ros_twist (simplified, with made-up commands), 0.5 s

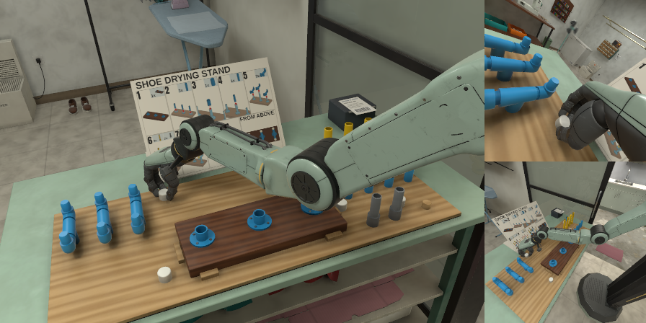R 799 244 34, 8 3 -100, 91 40 8, 17, tips 20 39 147, 31 76 150, 7 75 149, -13 48 74. Base. Camera -80 436 695, 75 -37 -55, -47 -88 -6

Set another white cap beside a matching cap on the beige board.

twist: {linear: {x: -0.118, y: 0.027, z: 0.084}, angular: {x: 0.02, y: -0.01, z: 0.34}}
gripper: {position: 0.004}
thumb: {thumb_x: -0.004, thumb_y: -0.034, thumb_z: 0.015}
index: {index_x: 0.003, index_y: 0.018, index_z: 0.006}
middle: {middle_x: 0.001, middle_y: 0.016, middle_z: 0.008}
ring: {ring_x: 0.000, ring_y: 0.003, ring_z: -0.009}
cmd_vel: {linear: {x: 0.000, y: 0.000}, angular: {z: 0.000}}
